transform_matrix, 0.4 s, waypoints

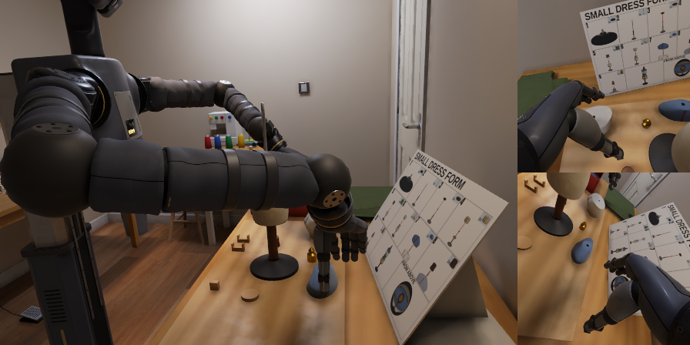R 527 -333 941, 0 0 -100, 46 89 0, 96, tips 15 -12 123, 21 106 124, 4 106 125, -12 107 122, -28 104 103. L 544 52 966, -1 -44 -90, -100 2 0, 96, tips 15 11 123, 21 -99 126, 4 -105 125, -13 -105 121, -28 -103 103. Base. Camera 394 -878 1270, 3 97 -25, 100 -5 -8
right matrix: -0.888 0.460 -0.001 0.527 0.460 0.888 0.003 -0.333 0.003 0.002 -1.000 0.941; gripper: 0.096; thumb: 0.015 -0.012 0.123; index: 0.021 0.106 0.124; middle: 0.004 0.106 0.125; ring: -0.012 0.107 0.122; little: -0.028 0.104 0.103
left matrix: -0.016 -1.000 -0.011 0.544 -0.900 0.019 -0.436 0.052 0.437 0.003 -0.900 0.966; gripper: 0.096; thumb: 0.015 0.011 0.123; index: 0.021 -0.099 0.126; middle: 0.004 -0.105 0.125; ring: -0.013 -0.105 0.121; little: -0.028 -0.103 0.103
base: 0.000 0.000 0.000

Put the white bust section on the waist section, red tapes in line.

right matrix: -0.888 0.460 -0.002 0.528 0.460 0.888 0.003 -0.333 0.003 0.002 -1.000 0.942; index: 0.021 0.107 0.124; ring: -0.012 0.106 0.122; little: -0.028 0.105 0.102
left matrix: -0.012 -1.000 -0.008 0.595 -0.897 0.014 -0.442 0.084 0.442 0.002 -0.897 0.895; index: 0.021 -0.104 0.125; ring: -0.012 -0.105 0.121
